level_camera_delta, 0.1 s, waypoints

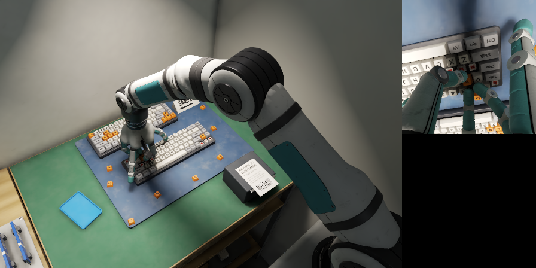R -148 841 632, 0 100 0, -88 0 48, 17, tips 0 -18 146, 95 -30 143, 9 12 146, -10 13 146, -97 -31 140. Base. Camera 895, 4 75 65, 100 -5 0

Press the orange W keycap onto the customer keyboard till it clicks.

R500497500500501500501t500500501i504499497m500500500r500501500l501500501 B500500500
